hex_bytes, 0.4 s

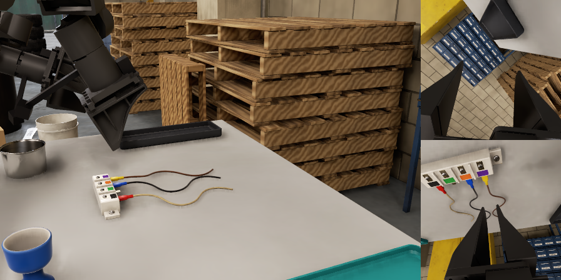R -167 220 646, 40 90 16, -37 0 93, 17. L -280 203 872, 91 36 22, -41 62 66, 75. Camera 302, 0 32 95, 100 1 0

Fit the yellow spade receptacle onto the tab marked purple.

8227BD7F583B8207E2C6C800800800800800800000
